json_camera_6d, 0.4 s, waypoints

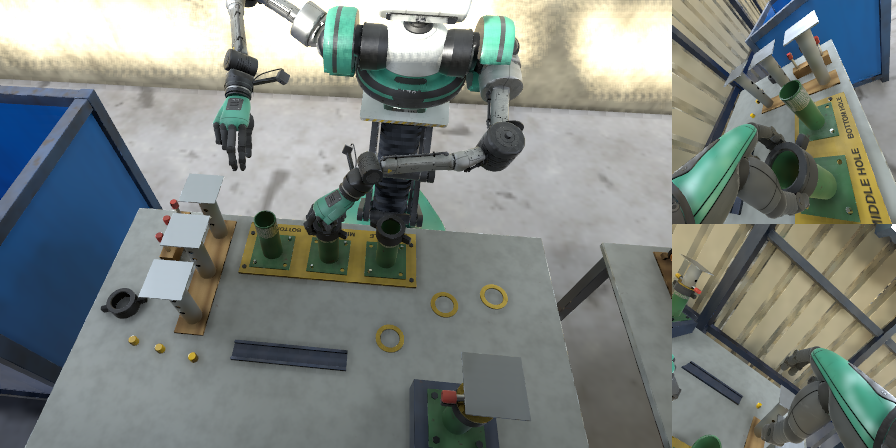R -213 -152 956, -1 90 44, -4 44 -90, 79, tips 15 0 124, 24 93 125, 6 94 126, -10 40 66, -21 39 59. L -23 1 1109, 1 58 81, 95 -27 18, 67, tips 22 -6 125, 23 -88 125, 4 -88 125, -10 -41 57, -22 -41 52. Base. Camera 1074, -1 -58 -81
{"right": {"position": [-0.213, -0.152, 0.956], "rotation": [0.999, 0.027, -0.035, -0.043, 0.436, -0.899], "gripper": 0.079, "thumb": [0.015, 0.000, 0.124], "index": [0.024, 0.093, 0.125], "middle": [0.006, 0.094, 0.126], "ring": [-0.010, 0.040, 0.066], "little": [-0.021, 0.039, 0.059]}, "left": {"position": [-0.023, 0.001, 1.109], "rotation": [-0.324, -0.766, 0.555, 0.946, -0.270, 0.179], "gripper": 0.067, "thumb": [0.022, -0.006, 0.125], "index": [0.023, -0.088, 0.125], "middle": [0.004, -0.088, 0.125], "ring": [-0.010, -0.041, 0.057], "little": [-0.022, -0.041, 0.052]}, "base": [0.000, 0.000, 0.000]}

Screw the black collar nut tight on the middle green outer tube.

{"right": {"position": [-0.214, -0.152, 0.956], "rotation": [0.999, 0.027, -0.035, -0.043, 0.435, -0.899], "gripper": 0.078, "thumb": [0.015, 0.000, 0.124], "index": [0.023, 0.093, 0.125], "middle": [0.006, 0.094, 0.126], "ring": [-0.010, 0.040, 0.066], "little": [-0.021, 0.040, 0.059]}, "left": {"position": [-0.023, 0.000, 1.109], "rotation": [-0.059, -0.811, 0.582, 0.998, -0.052, 0.028], "gripper": 0.050, "thumb": [0.011, -0.047, 0.116], "index": [0.022, -0.065, 0.123], "middle": [0.007, -0.069, 0.122], "ring": [-0.010, -0.042, 0.056], "little": [-0.021, -0.041, 0.051]}, "base": [0.000, 0.000, 0.000]}
